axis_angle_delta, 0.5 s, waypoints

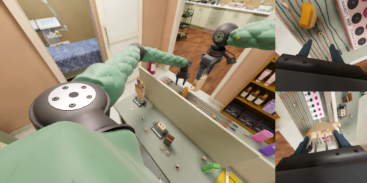R 701 241 1297, 1 0 -100, -100 7 -1, 78. L 919 455 949, -9 -10 -99, -73 68 0, 57. Base. Head 53 46. Camera 118 71 1676, 41 55 -73, 80 -60 -1

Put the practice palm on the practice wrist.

right position: -12.3 1.6 -0.5; rotation: -0.02 0.01 -1.00 26.0; gripper: 6.8
left position: 0.0 0.0 -5.6; rotation: -0.21 -0.07 -0.97 2.2
base: 0.0 0.0 0.0
head: -0.1 -0.1
